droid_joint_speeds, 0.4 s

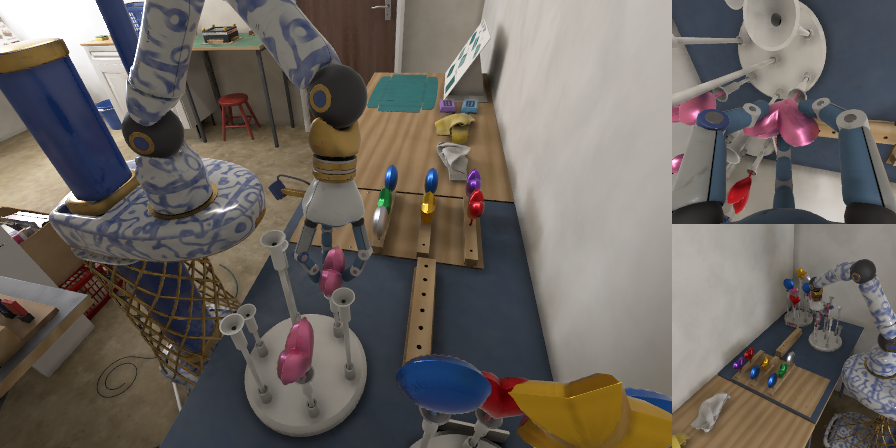R joints -11 28 -35 104 0 50 -74, 478 -195 211, -4 -27 -96, 59 77 -24, 37, tips 0 -27 147, 23 13 147, -23 13 147. Torso joints 574. Base. Camera 601 -533 600, -23 73 -64, 97 24 -7

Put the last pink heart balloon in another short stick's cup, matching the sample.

[0.00, 0.00, 0.00, 0.00, 0.00, 0.00, 0.00, 0.86, 0.000, 0.000, 0.000, -0.005, 0.000, -0.001, 0.005, 0.000, 0.000, 0.000, 0.000, 0.000, 0.000]
